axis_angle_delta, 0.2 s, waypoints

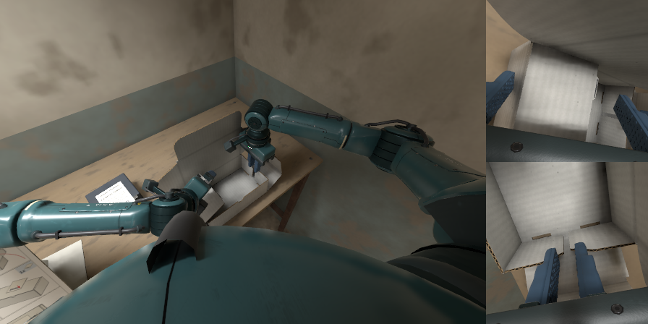R 475 -155 77, 1 1 -100, 91 41 2, 19. L 413 31 105, 66 -21 -72, 35 -77 54, 110. Base. Camera 101 -19 591, 61 -16 -78, -25 -97 0

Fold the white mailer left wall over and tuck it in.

right position: -0.2 0.0 -1.1; rotation: -0.14 0.99 0.04 0.7; gripper: 2.0
left position: 0.0 0.2 -0.1; rotation: -0.94 -0.33 0.00 1.8; gripper: 9.6
base: 0.0 0.0 0.0
